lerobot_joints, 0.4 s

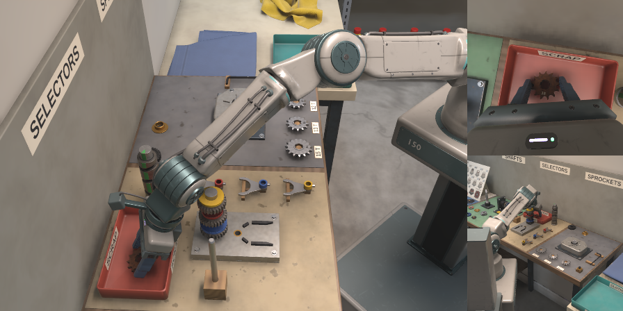R joints 30 74 38 48 -58 45 -141, 817 -243 21, 40 -22 -89, -48 -87 0, 57. Torso joints 563. Base. Camera 994 284 809, -45 -56 -70, -77 64 -2
{"j1.pos": 30.3, "j2.pos": 74.3, "j3.pos": 38.3, "j4.pos": 48.3, "j5.pos": -57.9, "j6.pos": 44.9, "j7.pos": -141.1, "grip.pos": 52, "t1.pos": 563.4, "forward.pos": 0.0, "left.pos": 0.0, "turn_left.pos": 0.0}

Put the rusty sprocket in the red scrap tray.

{"j1.pos": 30.4, "j2.pos": 74.2, "j3.pos": 38.4, "j4.pos": 48.3, "j5.pos": -57.8, "j6.pos": 45.2, "j7.pos": -141.3, "grip.pos": 63, "t1.pos": 563.4, "forward.pos": 0.1, "left.pos": 0.0, "turn_left.pos": 0.0}
